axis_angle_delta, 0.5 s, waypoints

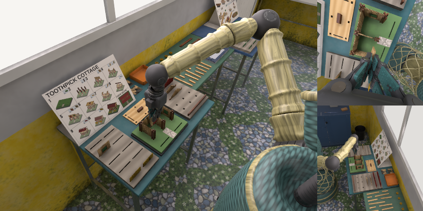R 605 -85 179, 1 1 -100, -100 -10 -1, 3. Camera 193 370 890, 45 -52 -72, -74 -68 3

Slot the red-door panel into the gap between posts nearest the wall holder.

position: -0.7 -1.8 -1.6; rotation: -0.73 0.21 -0.65 0.7; gripper: 0.0
